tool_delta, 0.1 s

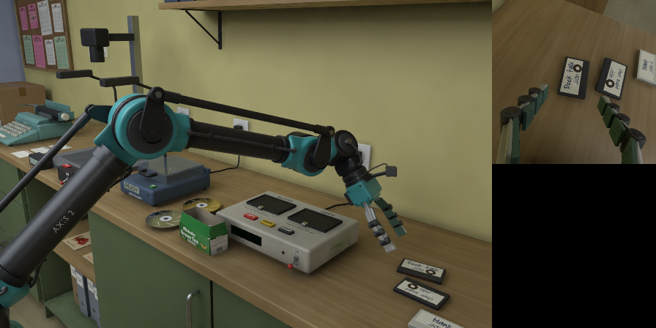R 360 482 930, 52 78 -34, -55 0 -83, 84. Camera 555, 0 30 95, 100 0 0

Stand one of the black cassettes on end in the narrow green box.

R496499529
